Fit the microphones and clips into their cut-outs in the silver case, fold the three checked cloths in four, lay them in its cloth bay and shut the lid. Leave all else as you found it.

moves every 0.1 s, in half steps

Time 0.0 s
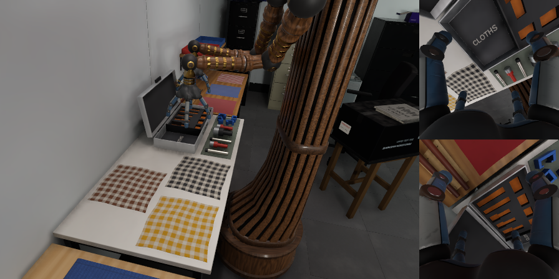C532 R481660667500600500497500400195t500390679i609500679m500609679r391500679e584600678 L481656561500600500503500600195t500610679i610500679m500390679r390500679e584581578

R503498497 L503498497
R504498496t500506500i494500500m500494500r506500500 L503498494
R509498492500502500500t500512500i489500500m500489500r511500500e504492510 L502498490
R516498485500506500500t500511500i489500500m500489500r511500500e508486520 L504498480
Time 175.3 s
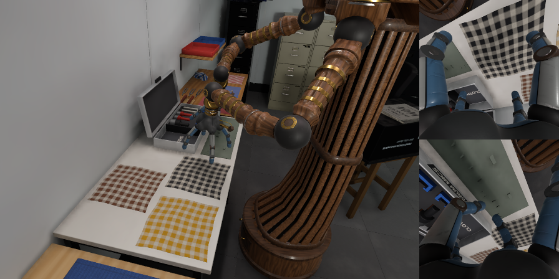C532 R521671572500600500498500400030t500475679i646500658m500525679r354500658e551582670 L509669509496600505517506402195t500610679i610500679m500390679r390500679e572595420

L540502496493520496500
L535502497496518496500
L528502495497514497500
L524502497497512497500
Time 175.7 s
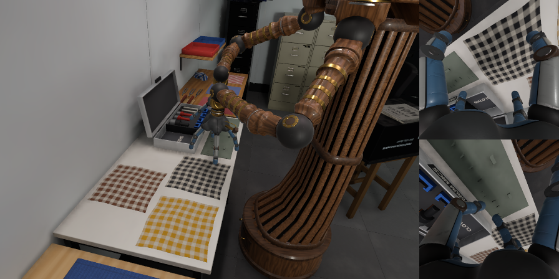C532 R521671572500600500498500400030t500475679i646500658m500525679r354500658e551582670 L517670508499600502503502400195t500610679i610500679m500390679r390500679e573593418

L517500498496508498500
L513500499497504500500
L507500502499502499500
hold
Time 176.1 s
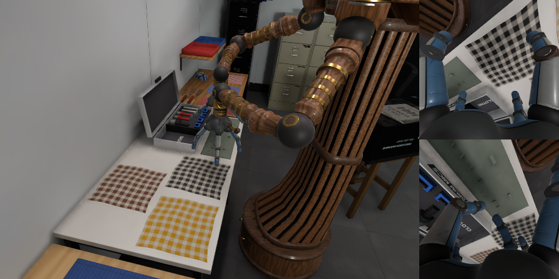C532 R521671572500600500498500400030t500475679i646500658m500525679r354500658e551582670 L520671507500600500498500400195t500610679i610500679m500390679r390500679e572592418

hold
L503498500
hold
Li502500499r498500499
Li510500496r490500496
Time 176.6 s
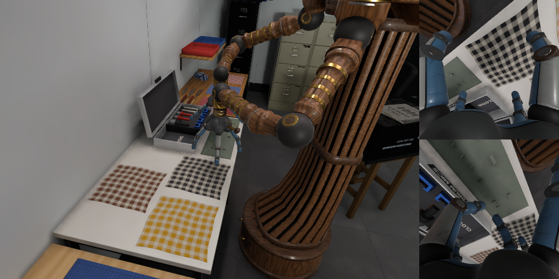C532 R521671572500600500498500400030t500475679i646500658m500525679r354500658e551582670 L520671507500600500498500400195t500610679i611500678m500390679r389500678e572592418

Li517500492r483500492
Li524500487r476500487
Li523500486r477500486
Li519500487r481500487
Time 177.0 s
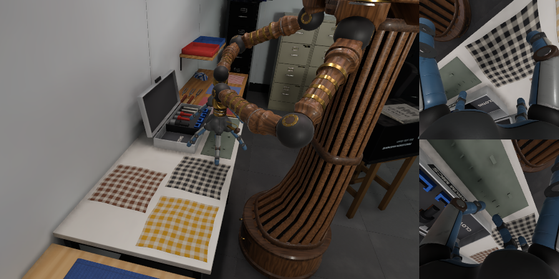C532 R521671572500600500498500400030t500475679i646500658m500525679r354500658e551582670 L520671507500600500498500400195t500610679i637500665m500390679r363500665e572592418

Li512500491
Lr494500495
hold
B500501500
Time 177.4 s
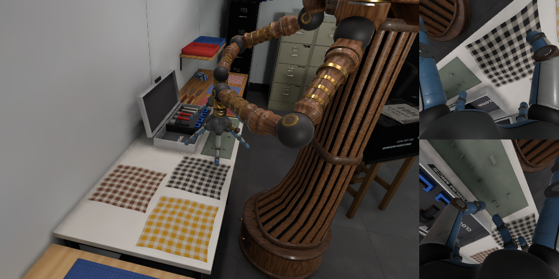C532 R521671572500600500498500400030t500475679i646500658m500525679r354500658e551582670 L520671507500600500498500400195t500610679i646500658m500390679r355500658e572592418

B500505499
B501511498
B502518497
B502524496
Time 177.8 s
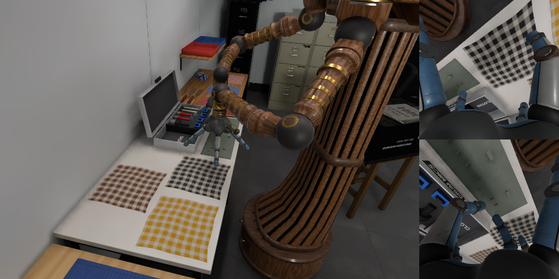C532 R520671568500600500497500400030t500475679i646500658m500525679r354500658e551582666 L519670503500600499498499400195t500610679i646500658m500390679r355500658e571592414

B502530495
B502535494
B503540493
B504545492
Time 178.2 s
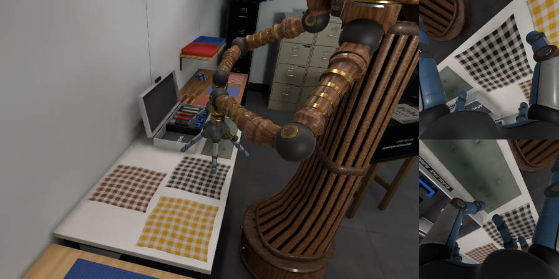C532 R519671554500600500495500400030t500475679i646500658m500525679r354500658e552582653 L516670489500600500496500400195t500610679i646500658m500390679r355500658e567592400

B504549492
B504553491
B504556490
B505559490
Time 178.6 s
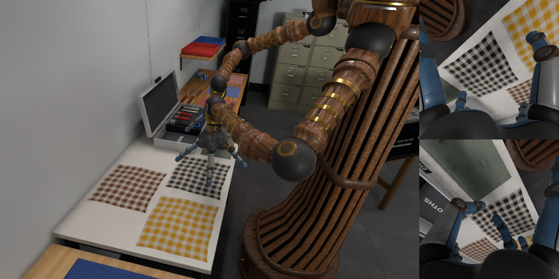C532 R517671534500600500492500400030t500475679i646500658m500525679r354500658e553582633 L512671469500600500493500400195t500610679i646500658m500390679r355500658e560592379

B505562490
B505564489
B505565488
B505565489
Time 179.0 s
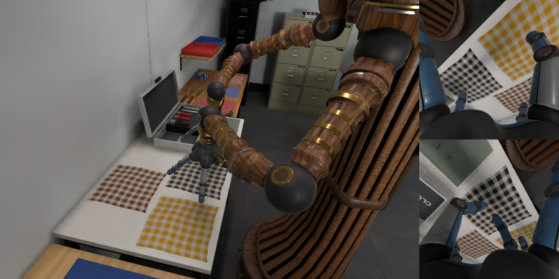C532 R513671510500600500489500401030t500475679i646500658m500525679r354500658e552582608 L506671445500600500489500401195t500610679i646500658m500390679r355500658e551592355

B505565489
B505564489
B505562489
B505561490
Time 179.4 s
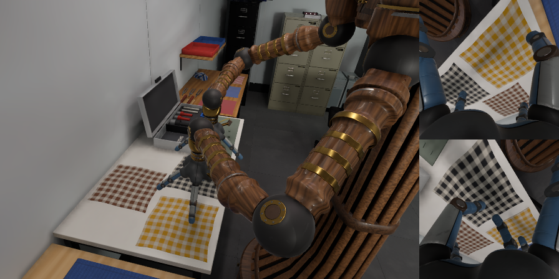C532 R509671489500600500486500401030t500475679i646500658m500525679r354500658e551582583 L500671425500600500486500401195t500610679i646500658m500390679r355500658e542592330

B505559490
B505555490
B504551491
B503548492
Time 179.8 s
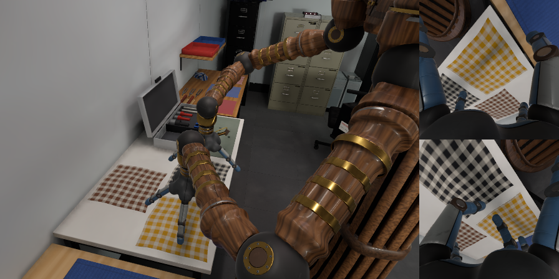C532 R504671466500600500483500401030t500475679i646500658m500525679r354500658e549582561 L493671402500600500483500401195t500610679i646500658m500390679r355500658e532592308

B503544493
B503538493
B503533494
B502527495
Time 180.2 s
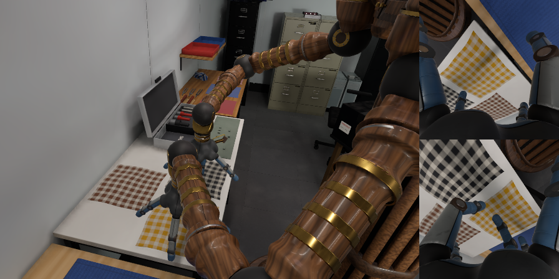C532 R501671453500600500481500402030t500475679i646500658m500525679r354500658e548582546 L489671389500600500481500402195t500610679i646500658m500390679r355500658e526592294

B502521496
B501516498
B501510499
hold
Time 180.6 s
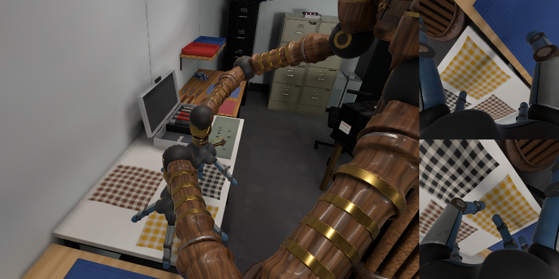C532 R500671448500600501480500402030t500475679i646500658m500525679r354500658e547582540 L487671384500600500481500402195t500610679i646500658m500390679r355500658e523592287

hold
hold
hold
hold
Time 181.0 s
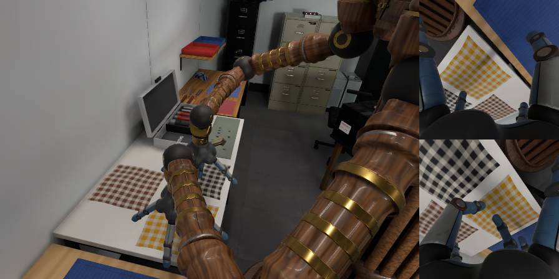C532 R500671449500600500480500402030t500475679i646500658m500525679r354500658e547582539 L487671385500600500481500402195t500610679i646500658m500390679r355500658e522592287

Lt500499500m500501500
R500500500 L500500500t500494500m500506500
R496500501 L497500503t500488500m500512500
R491502503 L494502505t500489500m500512500
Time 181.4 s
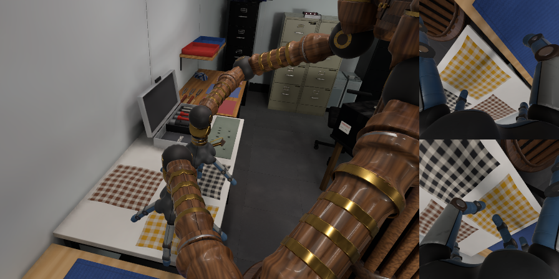C532 R499671448500600500480500402030t500475679i646500658m500525679r354500658e547582539 L486671385500600500481500402181t500600679i646500658m500400679r355500658e522592288

R489504502 L490504507t500491500m500511500
R486506502 L486506508t500494500m500511500
R483506502 L484506507t500495500m500511500
R483506502 L481506506t500495500m500511500
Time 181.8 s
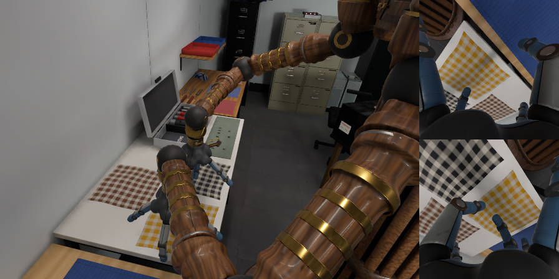C532 R495672449500600500480500402030t500475679i646500658m500525679r354500658e546582538 L483672386500600500480500402162t500593679i646500658m500411679r355500658e521592290

R483506502 L481506506t500493500m500511500
R481508504 L483506508t500492500m500511500
R481508504 L483506508t500492500m500511500
R481506504 L481506506t500492500m500512500
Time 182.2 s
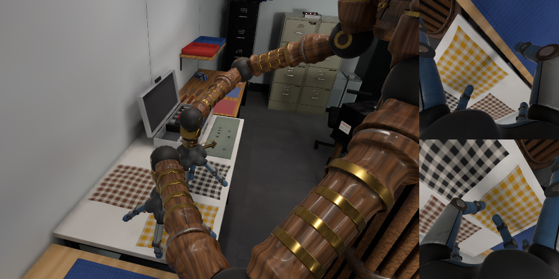C532 R490674450500600500480500402030t500475679i646500658m500525679r354500658e544582536 L478674388500600500481500402137t500582679i646500658m500426679r355500658e519592293

R482506501 L483506508t500492500m500512500
R482506501 L483506508t500492500m500512500
R483506502 L481506506t500492500m500512500
R481506504 L481506506t500492500m500512500
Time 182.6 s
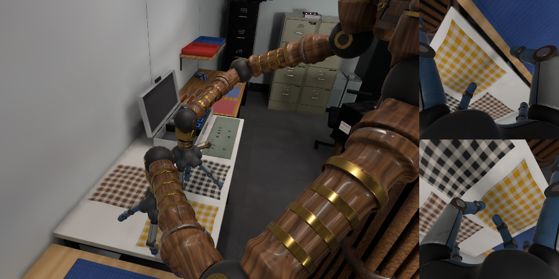C532 R486676450500600500480500402030t500475679i646500658m500525679r354500658e543583534 L473676390500600500481500402112t500572679i646500658m500440679r355500658e517593295

R481506504 L484506507t500489500m500512500
R481508504 L484506507t500488500m500513500
R483508502 L483506508t500488500m500513500
R482506501e486494488 L483506508t500487500m500513500
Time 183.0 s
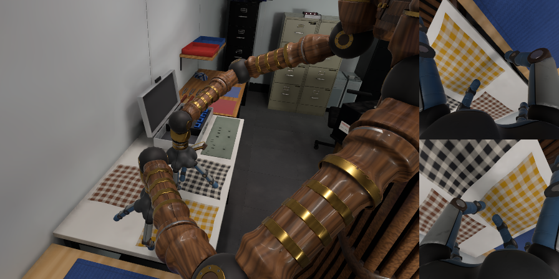C532 R481678451500600500480500402030t500475679i646500658m500525679r354500658e542583532 L469678391500600500481500402083t500558679i646500658m500455679r355500658e515593298

R482506501 L483506508t500487500m500513500
R481506504 L481506506t500487500m500513500
R481506504 L481506506t500487500m500513500
R481506504 L483506508501502501500t500487499m500507499
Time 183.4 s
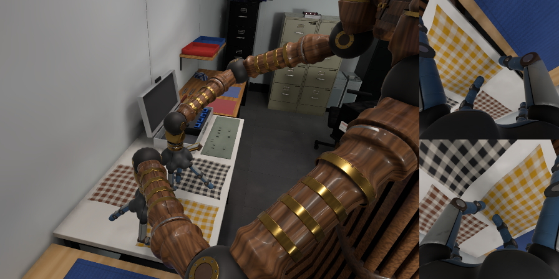C532 R476680451500600500480500402030t500475679i646500658m500525679r354500658e539583530 L464680393500600500480500402051t500541679i646500658m500470680r355500658e513593301

R483506502 L483508508t500487499m500507499
R482508501 L484508507t500487500
R482508501 L484506507t500499500m500504499
R483508502 L483508508t500492496i497500502m500516493r504500503
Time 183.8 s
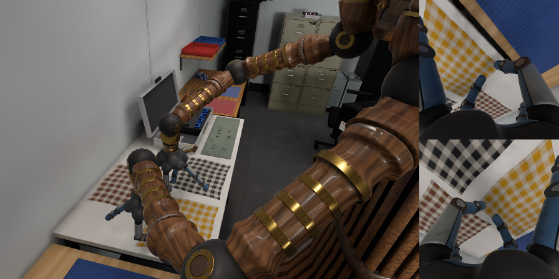C532 R472682451500600500480500402030t500475679i646500658m500525679r354500658e538583528 L460682394500600500480500402035t500530679i646500658m500476678r355500658e512593304

R483508502 L483508508t500496500i500500499m500500501r499500500
R483510502 L486510508t500493498i499500501m500506497r501500501
R483510502 L486510508t500489495i495500504m500512493r505500505e487496521
R484510501 L486510508t500500501i501500499m500495502r499500499
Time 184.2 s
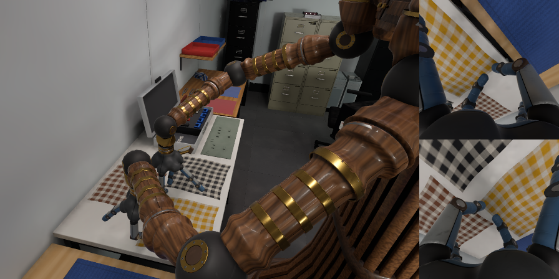C532 R467685452500600500480500402030t500475679i646500658m500525679r354500658e536584525 L456685396500600500480500402012t500519674i642500661m500488673r358500661e510593308

R484510501 L486510508
R486512500 L487514509
R486514500500502500500 L490514510
R487516498 L491514508r499500499
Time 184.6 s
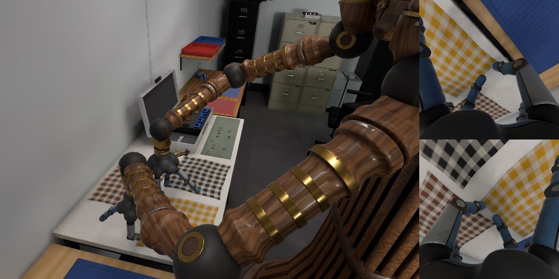C532 R464688451501600500480500402030t500475679i646500658m500525679r354500658e535585522 L453688398500600500480500402029t500524679i646500657m500476679r355500658e508593311

R490516498 L491516508
R494518497 L495518510
R496518496 L498518507
R496520496e492504483 L501518507
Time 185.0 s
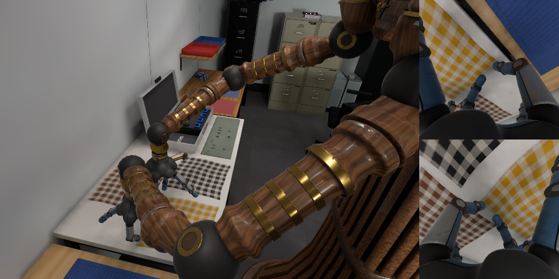C532 R462692451501600500480500402030t500475679i646500658m500525679r354500658e534587518 L452692400500600500480500402029t500524679i646500657m500476679r354500658e508595315

R499518496 L501518507
R502516496 L503516506
R502512496 L503512506
R500508497 L504510504
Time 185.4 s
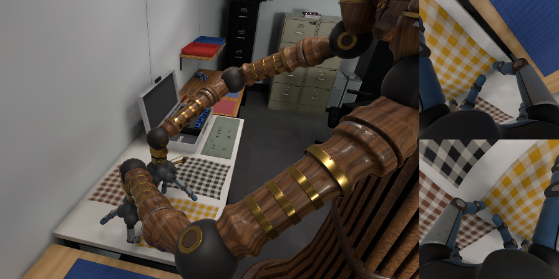C532 R461696450500600500479500402030t500475679i646500658m500525679r354500658e533588516 L452696401500600500480500402029t500524679i646500657m500476679r354500658e508597317

R501506499 L503506503
hold
hold
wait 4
R503498503
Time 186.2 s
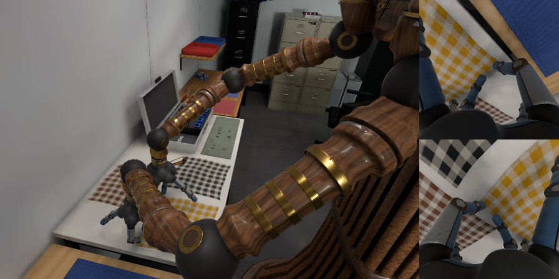C532 R461697450500600500479500402030t500475679i646500658m500525679r354500658e533589515 L452697401500600500480500402029t500524679i646500657m500476679r354500658e508597317

hold
R503498500
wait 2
R503500500 L503500500
R503502500 L504502502
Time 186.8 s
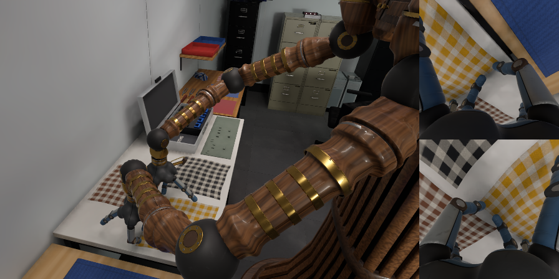C532 R461697450500600500479500402030t500475679i646500658m500525679r354500658e533589516 L452697401500600500480500402029t500524679i646500657m500476679r354500658e508597317

R503506500 L504506502
R501508501 L501508501
R501508501 L501508501
R503508500499500501500 L503506500
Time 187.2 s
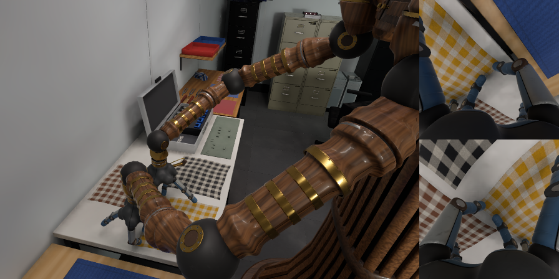C532 R461699450500600500480500402030t500475679i646500658m500525679r354500658e533590515 L452699401500600500480500402029t500524679i646500657m500476679r354500658e509598318

R503506500 L503506500
hold
R501500501
L501498499
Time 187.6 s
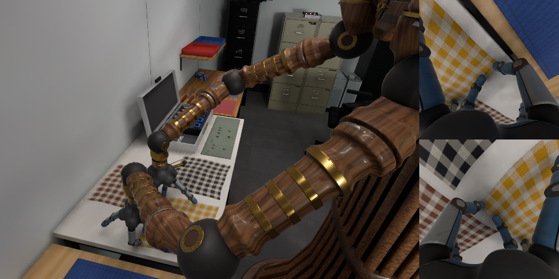C532 R461700450500600500479500402030t500475679i646500658m500525679r354500658e534590515 L452700401500600500480500402029t500524679i646500657m500476679r354500658e509598319

hold
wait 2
R503500500 L501500501
L501502501
R503502500 L503502500
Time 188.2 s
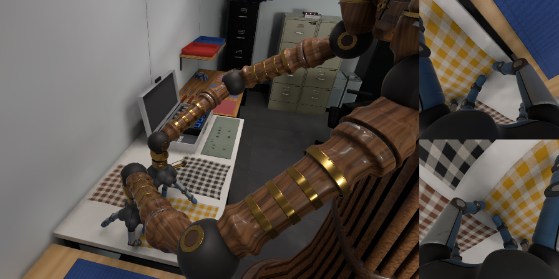C532 R461700450500600500479500402030t500475679i646500658m500525679r354500658e534590515 L452700401500600500480500402029t500524679i646500657m500476679r354500658e509599319

hold
R503502500 L503500500
L503502500
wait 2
L501502501
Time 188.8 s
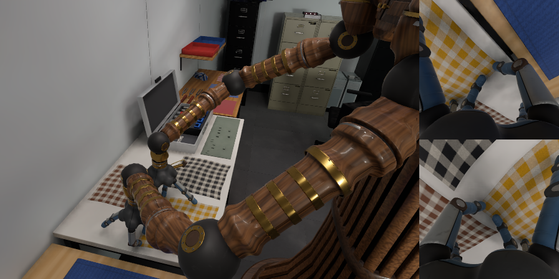C532 R461701450500600500479500402029t500476679i646500658m500525679r354500658e534591514 L452701401500600500480500402029t500524679i646500657m500476679r354500658e509599319

R503502500
Rm500500501 Lm500499500
Rt500499501 Lm500498501
R501502499t500502500m500498500 Lt500498501m500501501
Rt500505500m500495500 L504502502t500496501m500504501
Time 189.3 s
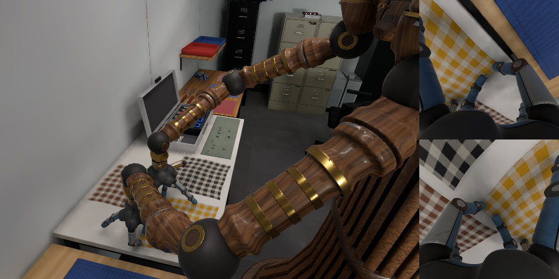C532 R461701450500600500479500402028t500476679i646500658m500524679r354500658e534591514 L452701401500600500480500402028t500524679i646500657m500476679r354500658e509599319

R502504496t500505500m500495500 L504502504t500496500
R502502493t500504500m500495500 L503504506t500495500m500505500
R503502494t500504500m500495500 L503504506t500495500m500506500
R502504496t500504500m500495500 L504504504t500495500m500505500
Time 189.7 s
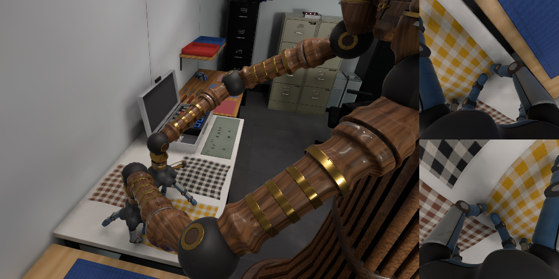C532 R461701448500600500479500402014t500483678i646500658m500517679r354500658e534591513 L452701403500600500480500402014t500516679i646500657m500483679r354500658e509599320

R502504496t500504500m500495500 L504504504t500495500m500505500
R503502494t500504500m500496500 L504504504t500495500m500505500
R503504494t500504500m500496500 L504504504t500496500m500505500
R500504494t500504500m500496500 L505504506t500496500m500505500
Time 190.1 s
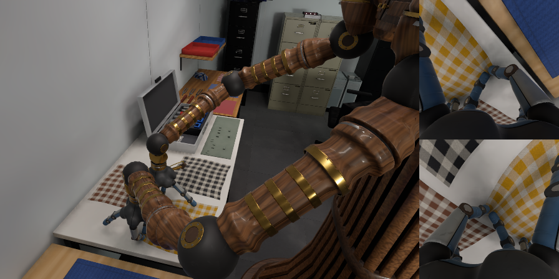C532 R461701447500600499479499402003t500489678i646500658m500512678r354500658e533591512 L452701404500600501480501402002t500510679i646500657m500489679r354500658e509599321

R502504496t500503501m500496501 L504504504t500496500m500505500
R503504497t500504501m500496501 L503504503t500495500m500505500
Rt500499500m500495501 Lt500498499m500503499
Rt500506497m500492496r501500501 Lt500489494i497500503m500514492r503500503
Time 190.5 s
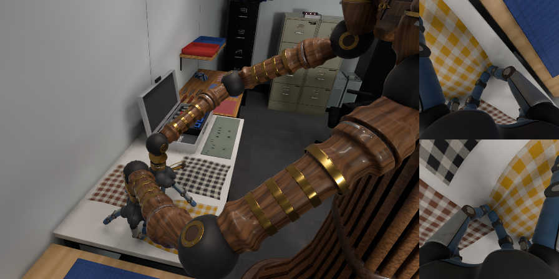C532 R460700446500600500480500402001t500488680i646500658m500508680r354500658e533591512 L452701405500600500480500402000t500510680i646500657m500490680r354500658e508599322

R503506500t500515492i495500504m500481488r506500505 Lt500481488i495500505m500525483r506500505
Rt500524486i493500506m500472479r508500506 L503504500t500476485i492500506m500532477r508500506
Rt500524485i492500506m500469478r508500506 Li492500506r508500506
Ri492500506r508500506 Li492500506r508500506
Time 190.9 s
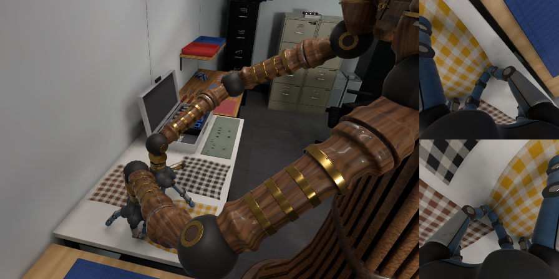C532 R460700446500600500480500402000t500490680i638500664m500509680r362500664e533591512 L452701405500600500480500402000t500509680i637500664m500491679r363500664e508599322

Ri492500506r508500506 Li492500505r508500505
Ri492500505r508500505 Li492500505r508500505
Ri492500505r508500505 Li492500505r508500505
Ri492500505r508500505 Li492500505r508500505
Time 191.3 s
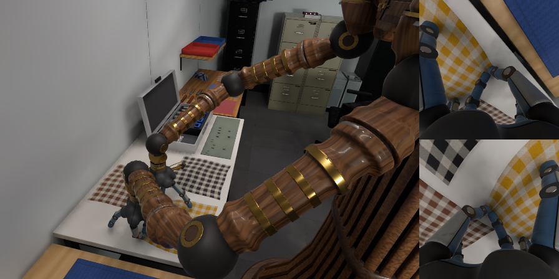C532 R460700446500600500480500402000t500490680i629500670m500509680r372500670e533591512 L452701405500600500480500402000t500509680i628500670m500491679r373500671e508599322

Ri492500505r508500505 Li492500505r508500504
Ri491500505r509500505 Li491500504r508500504
R504500502i493500504r508500504 L503500500i491500504r507500504
R504494502i495500502 L503494500
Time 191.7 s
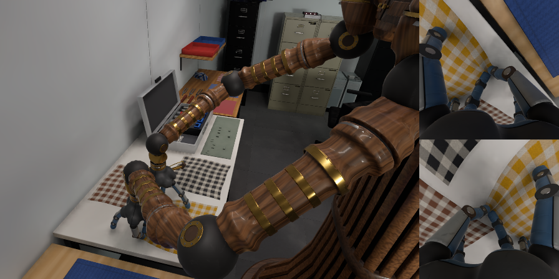C532 R461700446500600500480500402000t500490680i619500676m500509680r382500676e533591512 L452701405500600500480500402000t500509680i617500676m500491679r382500676e508599322

R506486500i496500502r504500501 L504482499r504500502
R507474499r502500501 L507472499
R511466500i498500501 L511466498
R514462500 L514462498
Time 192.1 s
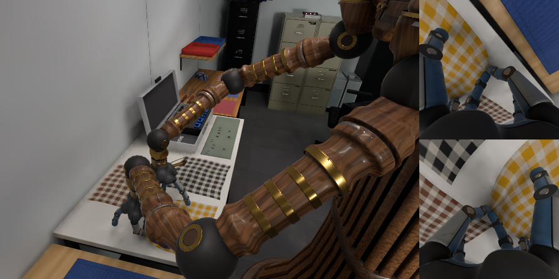C532 R462695446500600500479500402000t500490680i616500677m500509680r384500677e533589515 L454695405500600500480500402000t500509680i616500677m500491679r385500677e508598319

R516462499 L516462496
R519464496e497484511 L519464496
R523466495 L521466497499502499500
R526468495 L526468495
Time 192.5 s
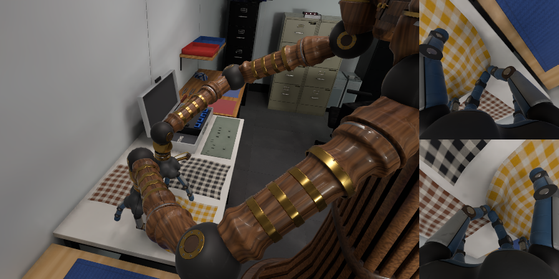C532 R466687445499600500479499402000t500490680i616500677m500509680r384500677e534586519 L458687404500600500479500402000t500509680i616500677m500491679r385500677e509596315

R528470495 L528470495e499490487
R531472495 L530470494e499490487
R534474496 L533472494e502494487
R534478496 L536476494e503498486
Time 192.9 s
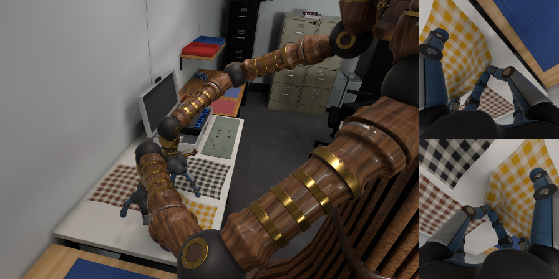C532 R473681444499600500480499402000t500490680i616500677m500509680r384500677e536585523 L464681402500600500479500402000t500509680i616500677m500491679r385500677e510594310

R534480496 L534480493
R536482494 L536482494
R533484494 L533486494
R527488494 L528490495
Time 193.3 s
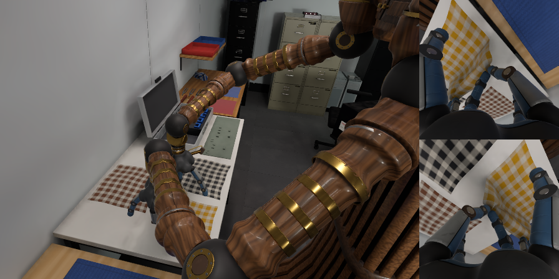C532 R480677442499600500479499402000t500490680i616500677m500509680r384500677e538585527 L471677401500600500479500402000t500509680i616500677m500491679r385500677e512595306

R520492498 L521492497
R514496498 L514494498
hold
hold
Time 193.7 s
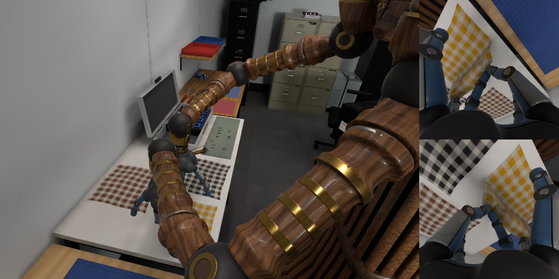C532 R482677442500600500479500402000t500490680i616500677m500509680r384500677e538585527 L474676401500600500479500402000t500509680i616500677m500491679r385500677e513595304

hold
hold
R504498502
hold
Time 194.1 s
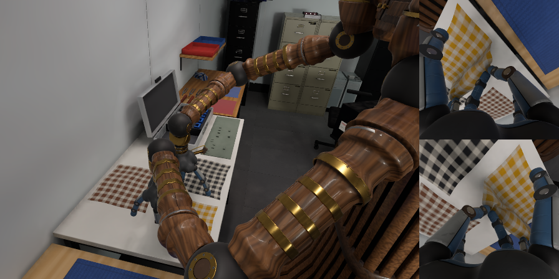C532 R482677442500600500479500402000t500490680i616500677m500509680r384500677e539585527 L474676401500600500479500402000t500509680i616500677m500491679r385500677e513595304

hold
hold
R506498500 L507498499
R511498498e496494498 L511498498
R519498496 L519498496
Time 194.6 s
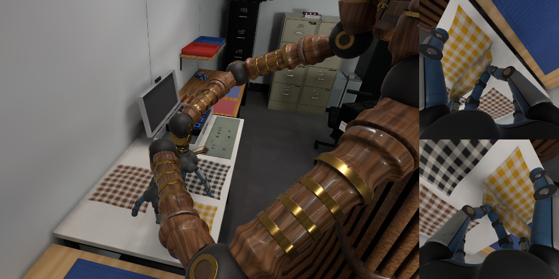C532 R483676442500600500480499402000t500490680i616500677m500509680r384500677e538584528 L475676400500600500479500402000t500509680i616500677m500491679r385500677e513595304

R524498497 L526498495
R530498497 L530500494
R534500496 L533502494
R534504496 L534504493
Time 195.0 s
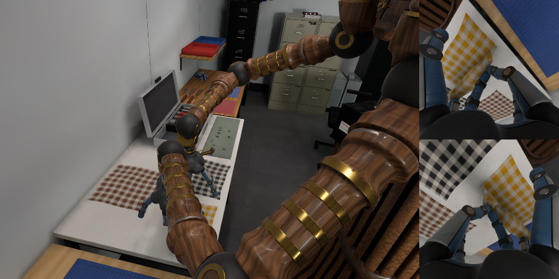C532 R490677441499600500479499402000t500490680i616500677m500509680r384500677e540585529 L481677399500600500479500402000t500509680i616500677m500491679r385500677e516597301

R534506493 L534506493
R534508493501500499500 L534508493
R533512494 L536512494
R531516495 L531516493
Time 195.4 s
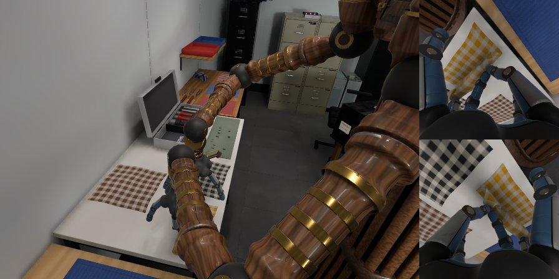C532 R496679439500600500479500402000t500490680i616500677m500509680r384500677e543588530 L489679397500600500479500402000t500509680i616500677m500491679r385500677e520599299

R530516497 L530516494e507504496
R527518497 L528518495499498499500
R527522497 L526522495
R527524497 L524524494
